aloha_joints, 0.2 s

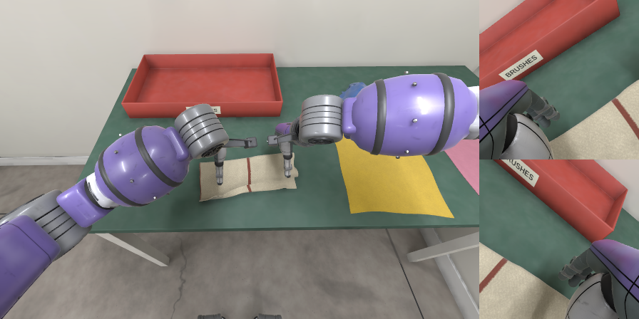R joints 104 44 -109 114 45 -62 79, 469 -116 88, -14 -2 -99, 98 13 -14, 96, tips 15 -9 124, 21 102 125, 3 102 125, -12 102 122. L joints 58 26 -56 114 19 -100 66, 448 55 88, -14 -1 -99, -98 -12 14, 95, tips 15 8 124, 21 -102 125, 4 -102 126, -12 -103 122. Torso joints 471. Base. Head 0 55. Camera 139 0 548, 57 0 -82, 0 -100 0
[1.014, 0.448, -0.981, 1.998, 0.338, -1.743, 1.150, 0.99, 0.015, 0.008, 0.124, 0.021, -0.102, 0.125, 0.004, -0.102, 0.126, -0.012, -0.103, 0.122, 1.813, 0.766, -1.903, 1.987, 0.782, -1.076, 1.370, 1.00, 0.015, -0.009, 0.124, 0.021, 0.102, 0.125, 0.003, 0.102, 0.125, -0.012, 0.102, 0.122, 0.471, 0.000, 0.000, 0.000, -0.002, 0.961]

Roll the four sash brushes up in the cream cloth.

[1.025, 0.434, -0.984, 1.938, 0.340, -1.709, 1.139, 0.99, 0.015, 0.009, 0.125, 0.021, -0.102, 0.125, 0.004, -0.101, 0.126, -0.012, -0.103, 0.122, 1.805, 0.735, -1.905, 1.921, 0.795, -1.043, 1.343, 1.00, 0.015, -0.008, 0.124, 0.021, 0.102, 0.126, 0.004, 0.101, 0.125, -0.012, 0.102, 0.122, 0.471, 0.000, 0.000, 0.000, 0.001, 0.961]
